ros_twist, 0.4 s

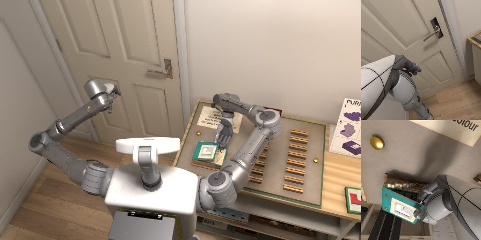R 514 -190 102, -91 38 -16, 2 -33 -94, 8, tips 16 37 134, 26 63 135, 7 60 136, -11 57 129. L 585 336 290, 0 0 -100, -100 0 0, 104, tips 9 10 133, 25 -112 135, 7 -113 135, -11 -113 131. Base. Camera -467 -243 1523, 61 14 -78, 15 -99 -6

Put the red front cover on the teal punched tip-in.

right_twist: {linear: {x: 0.044, y: -0.036, z: 0.014}, angular: {x: 0.00, y: 0.00, z: 0.00}}
right_gripper: {position: 0.017}
right_thumb: {thumb_x: -0.001, thumb_y: -0.007, thumb_z: 0.000}
right_index: {index_x: -0.003, index_y: 0.009, index_z: 0.000}
right_middle: {middle_x: -0.002, middle_y: 0.015, middle_z: 0.000}
right_ring: {ring_x: 0.000, ring_y: 0.025, ring_z: 0.004}
left_twist: {linear: {x: 0.000, y: 0.000, z: 0.000}, angular: {x: 0.00, y: 0.00, z: 0.00}}
left_gripper: {position: 0.104}
left_thumb: {thumb_x: 0.000, thumb_y: 0.000, thumb_z: 0.000}
left_index: {index_x: 0.000, index_y: 0.000, index_z: 0.000}
left_middle: {middle_x: 0.000, middle_y: 0.000, middle_z: 0.000}
left_ring: {ring_x: 0.000, ring_y: 0.000, ring_z: 0.000}
cmd_vel: {linear: {x: 0.000, y: 0.000}, angular: {z: 0.000}}
